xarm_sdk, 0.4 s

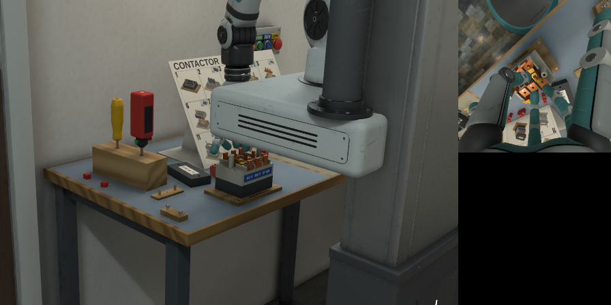R 407 -138 125, -8 0 -100, 100 -4 -8, 29, tips 0 -22 147, 112 -37 130, 13 19 147, -13 19 147, -111 -36 131. Base. Camera -513 912 548, 64 -71 -30, -73 -68 4
arm.set_servo_cartesian([407.1, -138.1, 124.6, -175.7, 0.1, 88.0])
arm.set_gripper_position(157)
arm.move_thumb(0.0, -22.1, 146.6)
arm.move_index(112.3, -36.6, 129.6)
arm.move_middle(13.5, 18.6, 146.7)
arm.move_ring(-13.3, 18.6, 146.9)
arm.move_little(-111.4, -36.3, 130.5)
base.move(0.0, 0.0, 0.0)

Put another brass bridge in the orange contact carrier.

arm.set_servo_cartesian([420.0, -170.6, 135.2, -176.9, 1.2, 61.0])
arm.set_gripper_position(37)
arm.move_thumb(0.0, -8.4, 139.2)
arm.move_index(110.8, -35.9, 131.9)
arm.move_middle(5.5, 8.1, 140.3)
arm.move_ring(-5.2, 7.5, 140.6)
arm.move_little(-109.9, -36.4, 132.0)
base.move(0.0, -0.2, 0.0)
